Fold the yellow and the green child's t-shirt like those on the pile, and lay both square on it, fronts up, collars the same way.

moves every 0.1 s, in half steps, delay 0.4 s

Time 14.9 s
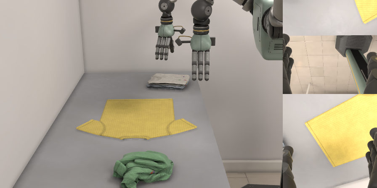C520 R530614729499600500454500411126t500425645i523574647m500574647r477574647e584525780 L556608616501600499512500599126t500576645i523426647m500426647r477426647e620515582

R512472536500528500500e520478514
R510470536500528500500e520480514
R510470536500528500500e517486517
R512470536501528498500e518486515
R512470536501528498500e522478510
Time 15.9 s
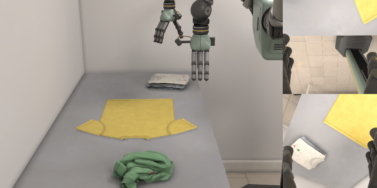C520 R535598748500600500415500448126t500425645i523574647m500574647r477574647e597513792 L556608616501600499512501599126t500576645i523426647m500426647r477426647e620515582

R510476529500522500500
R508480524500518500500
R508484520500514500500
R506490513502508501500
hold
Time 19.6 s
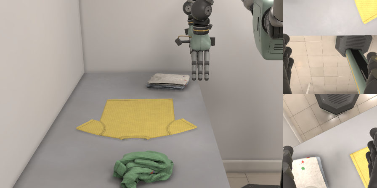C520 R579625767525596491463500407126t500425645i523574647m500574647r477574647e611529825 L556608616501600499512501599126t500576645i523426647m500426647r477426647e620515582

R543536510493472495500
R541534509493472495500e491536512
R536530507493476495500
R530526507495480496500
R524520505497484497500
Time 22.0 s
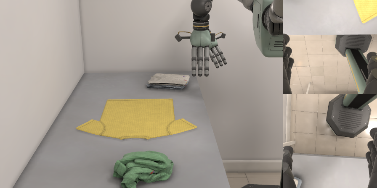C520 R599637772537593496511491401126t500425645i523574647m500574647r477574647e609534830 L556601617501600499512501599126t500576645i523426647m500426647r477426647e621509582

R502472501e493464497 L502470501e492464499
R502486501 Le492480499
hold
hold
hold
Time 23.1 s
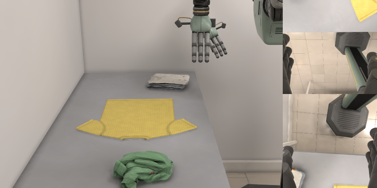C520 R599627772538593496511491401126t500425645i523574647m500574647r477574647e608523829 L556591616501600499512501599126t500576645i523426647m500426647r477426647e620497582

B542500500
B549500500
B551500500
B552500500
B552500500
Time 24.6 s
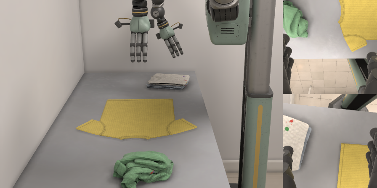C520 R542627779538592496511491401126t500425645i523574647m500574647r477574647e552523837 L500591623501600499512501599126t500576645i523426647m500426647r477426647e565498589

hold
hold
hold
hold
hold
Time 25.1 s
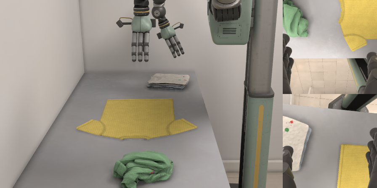C520 R543627778538593496511491401126t500425645i523574647m500574647r477574647e552523836 L500591623501600499512501599126t500576645i523426647m500426647r477426647e564497589

hold
hold
L501500496500496500500
L505502491502490501500
L509504486501486503500
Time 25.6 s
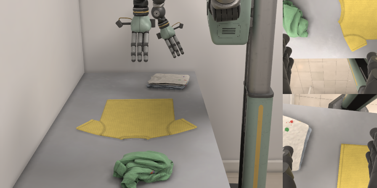C520 R544626778537593496511491401126t500425645i523574647m500574647r477574647e552523836 L501590623500600499512501599126t500576645i523426647m500426647r477426647e564497589

L513506481501482503500e514508490
L515510478504476501500e518510487
L515512476504472501500e520516482
L517516477506468502500e523522479
L520522475506466500500e524528477
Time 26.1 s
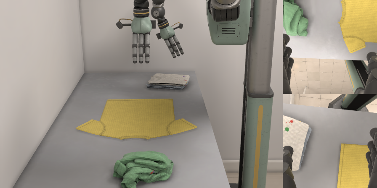C520 R543627778538593496511491401126t500425645i523574647m500574647r477574647e552523836 L502592620500600500502500600126t500576645i523426647m500426647r477426647e567499586

L522526476506462500500e524534475
L524530481508458501500e524538475
L526536486509456499500
L526542493511456498500
L525546501512456496500e517556472
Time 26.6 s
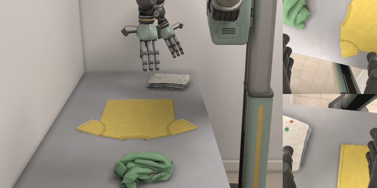C520 R543627778538593496511491401126t500425645i523574647m500574647r477574647e552523836 L506597614498600506471494595126t500576645i523426647m500426647r477426647e574507580

L524548511513456494500e510562474
L522552521514456492500e505566476
L521554529514458490500e499566480
L519554541513460488500e491572479
L518550549513462488500e484572486
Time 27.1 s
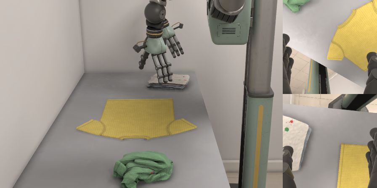C520 R543626778538593496511491401126t500425645i523574647m500574647r477574647e552523836 L512610613496599516433486573126t500576645i523426647m500426647r477426647e581521572

L517548558511464487500e479572488
L514546565509466486500e469570491
L513542567507468486500e461564496
L513536569507472486500e454556502
L513532569506474485500e450548507
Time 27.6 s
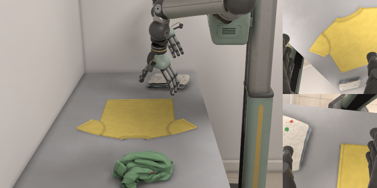C520 R543626778538593496511491401126t500425645i523574647m500574647r477574647e552523836 L517624624499596527410487541126t500576645i523426647m500426647r477426647e579539567

L513528567501476485500e445542511
L515524563497478486500e440534512
L515518557495480490500e439524516
L514516548493482491500e440514518
L515514540490482492500e439506520
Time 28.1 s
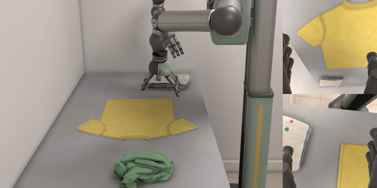C520 R543627778538593496511491401126t500425645i523574647m500574647r477574647e552523836 L520635643504595532401499515126t500576645i523426647m500426647r477426647e567554568

L513512533489484494500e440498523
L512510524487484495500e445490522
L511508515486484497500e449486524
L508506507486486497500e450484524
L507504503485486499500e457480523
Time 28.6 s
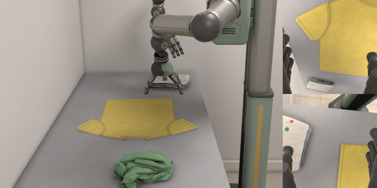C520 R543627778538593496511491401126t500425645i523574647m500574647r477574647e552523836 L524640655507596526400508497126t500576645i523426647m500426647r477426647e551557573

Re497500497 L505504498487486501500e461476524
L505502493486488503500e467472520
L502500490486488503500e470474519
L500498489488490504500e473476520
L500498489490490503500e482480515
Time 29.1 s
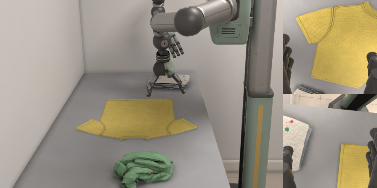C520 R543627779538593496511491401126t500425645i523574647m500574647r477574647e552523836 L525642657506599513402508482126t500576645i523426647m500426647r477426647e539552580

L500500489490492503500e482484513
L500498489492494504500e487488512
L501496492495496502500e489484511
L502498494
L503500499497498501500
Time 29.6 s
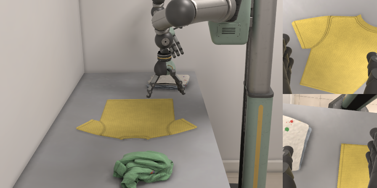C520 R543627779538593496511491401126t500425645i523574647m500574647r477574647e552523836 L525642653501600503404502472126t500576645i523426647m500426647r477426647e534546584

hold
L502498501500500500500
hold
hold
hold
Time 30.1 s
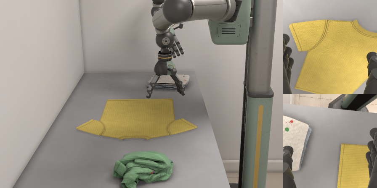C520 R543627779538593496511491401126t500425645i523574647m500574647r477574647e552523836 L524642652500600500405500469126t500576645i523426647m500426647r477426647e532544586

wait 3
R501504498499496502500t500502500i500499500m500499500r500499500 L504502501t500499500i500501500m500501500r500501500
R501508496499494502500t500506502i500497501m500497501r500497501 L504506501t500498500i500502500m500502500r500502500
R500510494499490502500t500502500i500498500m500498500r500498500 L504512501500498500500t500497502i500502501m500502501r500502501
R499514491497488503500t500506502i500497501m500497501r500497501 L504514501t500490504i500505502m500505502r500505502
R500518489497486503500t500499499i500500499m500500499r500500499 L505516504500498500500t500497500i500503500m500503500r500503500
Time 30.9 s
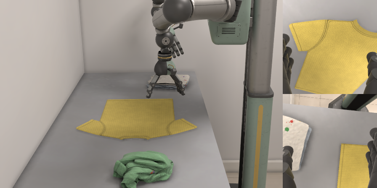C520 R543627778537593496512491401126t500425645i523573647m500573647r477573647e552523836 L525642652500600500405500469126t500575645i523426647m500426647r477426647e532544585

R500520489496484505500t500502499i500497499m500497499r500497499e482518491 L507520505t500498500i500501500m500501500r500501500
R498522489496480505500i500497499m500497499r500497499e478522490 L507524505500498500500t500490502i500505501m500505501r500505501
R496524488496480505500t500503499i500496500m500496500r500496500e476514485 L508524507t500502498i500500499m500500499r500500499
R497524486497478507500t500503499i500495500m500495500r500495500e474510479 L508524507500496500500t500500498i500502499m500502499r500502499
R497526486497478507500t500503500i500495500m500495500r500495500e476520485 L509526505t500501498i500503499m500503499r500503499
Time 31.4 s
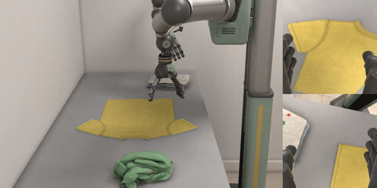C520 R542631776535594498524489404123t500430646i523570647m500570647r477570647e547525834 L525646653500600500405500468121t500569647i523431648m500431648r477431648e530546587

R497526484496478505500t500503500i500495500m500495500r500495500e476524489 L511526506499498502500t500499498
R497526486496478505500t500503500i500495500m500495500r500495500e477518483 L512524509501498503500t500496499i500504499m500504499r500504499
R497526486495478507500t500503500i500496500m500496500r500496500e478512483 L514524509502496501500i500504499m500504499r500504499
R499526487495478507500t500504500i500495500m500495500r500495500e480514484 L514524507t500496500i500504500m500504500r500504500
R499526487495478507500i500495500m500495500r500495500 L514524507500498500500t500494500i500505500m500505500r500505500
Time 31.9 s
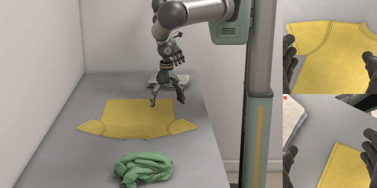C520 R541639772530595502544488411110t500434645i523562647m500562647r477562647e541530829 L527654655500600500406500465114t500567646i523436647m500436647r477436647e527550589

R497526486496478505500t500505500i500495500m500495500r500495500e481524487 L515524510500496500500t500496500i500506500m500506500r500506500
R497526486496480505500t500505500i500495500m500495500r500495500 L515522510t500494500i500505500m500505500r500505500
R497526486495480507500t500505500i500495500m500495500r500495500 L515520510500498500500t500492500i500505500m500505500r500505500
R497526486495478507500t500507500i500495500m500495500r500495500 L517518511500498500500t500491500i500505500m500505500r500505500
R497524486495478507500t500505500i500495500m500495500r500495500e487528489 L520518510500496500500t500492500i500505500m500505500r500505500
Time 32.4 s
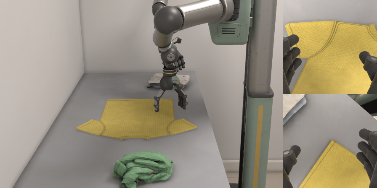C520 R539646768524597505563488423098t500439645i523555647m500555647r477555647e535535825 L530661657500600500407500462100t500560645i523443646m500443646r477443646e524555592

R499524487496478505500t500507500i500495500m500495500r500495500 L520518510t500493500i500505500m500505500r500505500
R496526488496478505500t500504500i500495500m500495500r500495500 L521518512500498500500t500494499i500506500m500505500r500505500
R496526488495478507500t500506500i500495500m500495500r500495500 L521518512500498500500t500494499i500505500m500505500r500505500
R499526487495480507500i500495500m500495500r500495500 L521516512500496500500t500494500i500505500m500505500r500505500e494526511
R497526486495480507500t500507500i500495500m500495500r500495500e492532493 L524514511500496500500t500495500i500505500m500505500r500505500e497528509
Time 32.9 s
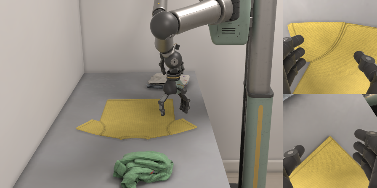C520 R538654764518598505578489438083t500447645i523548647m500548647r477548647e531542821 L535666659500600500408500460083t500550645i523450646m500450646r477450646e521560596

R497526486495478507500t500505500i500495500m500495500r500495500e496544494 L524514511t500499500i500505500m500505500r500505500
R497526486495478507500t500507499i500495500m500495500r500495500e494538493 L525512514499498502500i500505500m500505500r500505500
R496526488496478505500t500504499i500495500m500495500r500495500 L525510514500496500500t500497500i500505500m500505500r500505500
R496526488496478505500t500504500i500495500m500495500r500495500 L526510512t500495500i500505500m500505500r500505500
R499526487495478507500t500505500i500495500m500495500r500495500 L526510512500498500500t500494500i500505500m500505500r500505500
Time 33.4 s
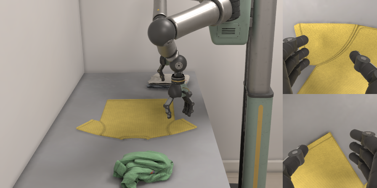C520 R536661760511599505589492456069t500454645i523540647m500540647r477540647e528549818 L540671662500600500409500458069t500544645i523458646m500457646r477457646e519567600

R497524484495478507500t500505500i500495500m500495500r500495500 L526508512500496500500t500495500i500505500m500505500r500505500
R499526487496480505500t500506500i500495500m500495500r500495500 L527506512t500495500i500505500m500505500r500505500
R498524489496482505500t500505500i500496500m500496500r500496500 L525506514500498500500t500495500i500505500m500505500r500505500
R497520490496482505500t500505500i500496500m500496500r500496500 L524504511500498500500t500495500i500505500m500505500r500505500
R497516490498484506500t500505500i500497500m500497500r500497500 L518502509t500495500i500505500m500505500r500505500
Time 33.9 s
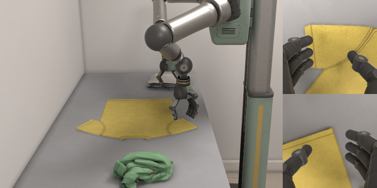C520 R534669756505600503597495476055t500461645i523533647m500533647r477533647e526555815 L547674666500600500411500455057t500539645i523465646m500464646r477464646e516572605

R499514491498488506500t500505500i500497500m500497500r500497500e501520496 L516502508500498500500t500495500i500505500m500505500r500505500
R500512494497490503500t500505500e507522505 L515502506t500495500i500503500
R500508496497492501500t500502500e503510503 L511502504t500498500i500501500m500501500r500501500
R501504498t500510498i500494499m500494499r500494499 L507500503t500490498i500505499m500505499r500505499
Rt500502500i500499500m500499500r500499500 Lt500498500i500501500m500501500r500501500
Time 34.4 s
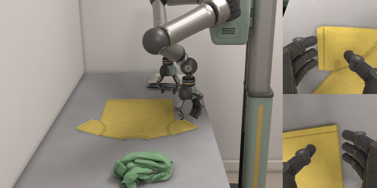C520 R533675753501600501600499492043t500467645i523528647m500528647r477528647e525560813 L552676668500600500412500453043t500532645i523472646m500472646r477472646e514576611

Rt500506498i500497499m500497499r500497499 Lt500494499i500503500m500503500r500503500
Rt500498500i500502500m500502500r500502500 Lt500502501i500498501m500498501r500498501
R503500499 L502500501
R503508499 L502508501i500498500
R502518501t500499501 L502518501
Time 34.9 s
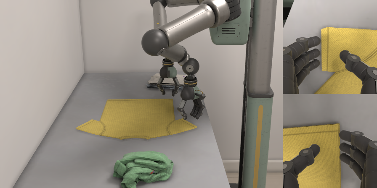C520 R533676753500600500600500495032t500474644i523524646m500524646r477524646e526562813 L554676669500600500412500453033t500526644i523475646m500475646r477475646e514577612

R502522501 L502522501
R503522499e507528503 L502522501499498502500e515524489
R503522499499500502500e511534506 L502522501e520526482
R502520501e511530506 L503520499e520520482
R502510501e507516505 L502512501
hold
